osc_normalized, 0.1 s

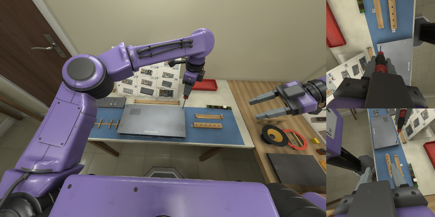R 362 -332 259, 2 71 -71, 100 -3 0, 55. L 495 -102 210, 0 0 -100, -92 38 -1, 30. Base. Head 2 55. Camera 122 3 589, 57 2 -82, 4 -100 0

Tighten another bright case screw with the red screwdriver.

[0.000, 0.000, 0.000, 0.000, 0.000, 0.000, -0.18, 0.004, -0.001, 0.000, 0.006, -0.010, 0.358, 0.56, 0.000, 0.000, 0.000, 0.000, 0.000]
